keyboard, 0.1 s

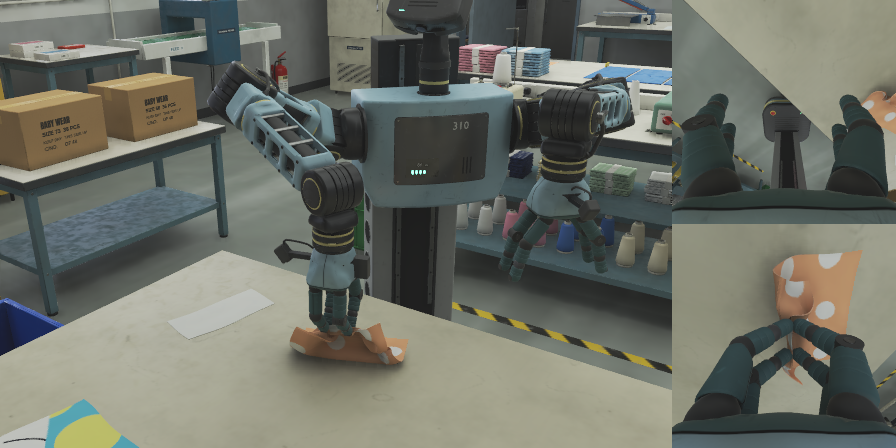R -10 521 891, 0 100 1, 34 -1 94, 0, tips 19 2 129, 19 16 130, -19 17 129, -19 2 128. L 311 427 905, 0 100 0, -99 0 -16, 112, tips 19 66 131, 19 -66 131, -19 -66 131, -19 66 131. Camera 593, -1 37 93, 100 2 0

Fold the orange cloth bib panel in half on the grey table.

R> a2 f9 s10
